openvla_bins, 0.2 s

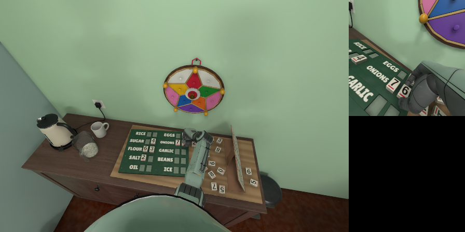R 69 176 1070, -26 65 71, -11 -75 65, 22, tips 20 27 148, 20 83 150, 8 54 76, -14 52 67. Base. Head -16 49. Camera 968, 0 -66 -75

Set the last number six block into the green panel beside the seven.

128 128 128 128 128 128 15 128 123 129 127 133 130 128 128 128 128 128 128 128 128 128 128 128
